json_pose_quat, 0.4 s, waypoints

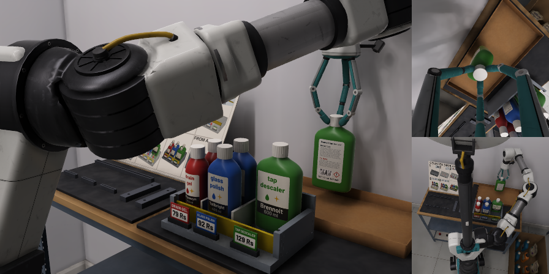R 663 -396 1021, 0 0 -100, -98 21 0, 25, tips 0 -20 199, 16 10 199, -16 8 199. Base. Camera -334 -478 1232, 89 37 -26, 38 -92 0
{"arm": {"position": [0.663, -0.396, 1.021], "rotation": [0.001, -0.630, 0.777, 0.001], "gripper": 0.025, "thumb": [0.000, -0.020, 0.199], "index": [0.016, 0.010, 0.199], "middle": [-0.016, 0.008, 0.199]}, "base": [0.000, 0.000, 0.000]}

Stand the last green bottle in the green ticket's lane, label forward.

{"arm": {"position": [0.620, -0.381, 1.092], "rotation": [0.002, -0.786, 0.618, 0.001], "gripper": 0.010, "thumb": [0.000, -0.001, 0.193], "index": [-0.011, -0.006, 0.187], "middle": [0.010, -0.006, 0.188]}}
